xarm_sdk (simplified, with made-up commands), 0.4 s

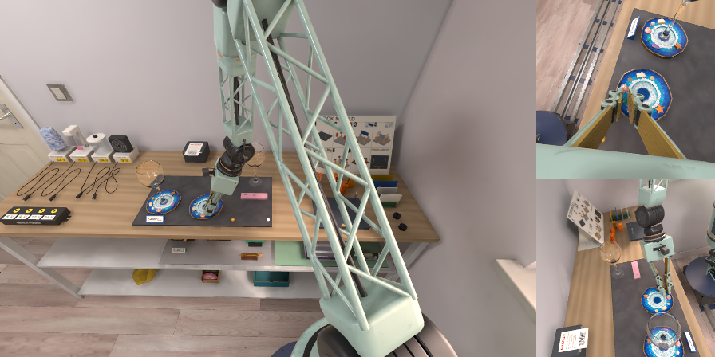R 716 114 54, 16 43 -89, 93 -35 0, 12. Base. Camera 54 171 784, 66 -34 -67, -46 -89 0
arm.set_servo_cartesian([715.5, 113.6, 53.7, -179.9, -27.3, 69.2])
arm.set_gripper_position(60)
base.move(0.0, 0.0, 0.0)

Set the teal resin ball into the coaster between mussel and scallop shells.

arm.set_servo_cartesian([715.8, 113.5, 49.5, -180.0, -27.3, 69.2])
arm.set_gripper_position(50)
